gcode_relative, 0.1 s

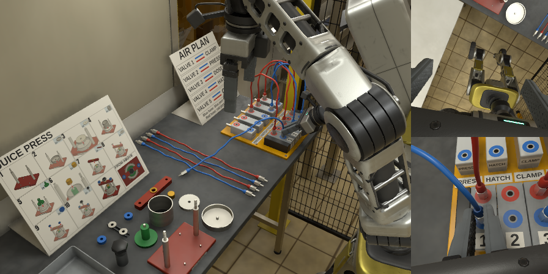R 338 -403 79, 74 -7 -67, -9 -100 0, 12. L 359 183 564, 0 0 -100, 0 -100 0, 110. Base. Camera 183 828 952, 28 -75 -60, -93 -36 0

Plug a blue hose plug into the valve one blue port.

T1 G91 G1 X0.6 Y0.4 Z-0.7 A0.0 B0.0 C0.0 S0.5
